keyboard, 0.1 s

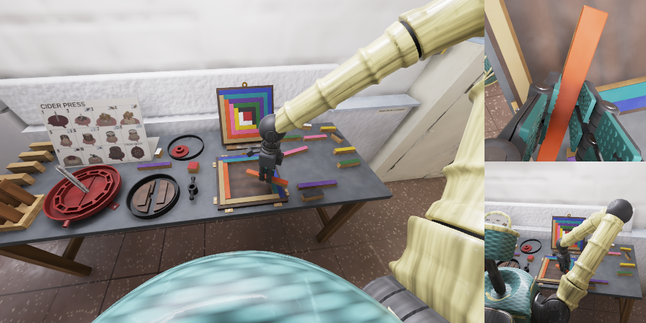R 99 549 434, 2 100 -1, 40 0 92, 21. Base. Camera 1347, 0 73 68, 100 0 0

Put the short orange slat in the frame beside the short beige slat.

> a9 s4 q4 l1 x8
